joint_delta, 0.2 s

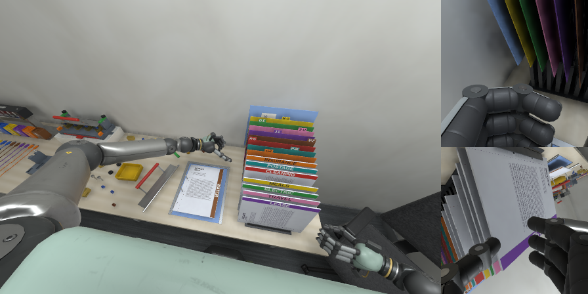R joints 11 92 -91 104 38 45 -20, 303 -350 174, 50 82 -30, -75 57 32, 31, tips 0 -25 145, 23 24 147, 0 24 147, -23 24 147. L joints 60 45 -96 83 1 14 138, 658 75 185, 48 -79 -37, -88 -41 -26, 55, tips 0 94 133, 23 22 98, 0 22 98, -23 22 98. Torso joints 855. Base. Head 10 50. Camera 130 12 797, 63 11 -77, 17 -98 0

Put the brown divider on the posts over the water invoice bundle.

R527510542436433559461499t500500500i500500500m500499500r500500499 L479449518458520480498501t500500500i500500501m500500500r500500500
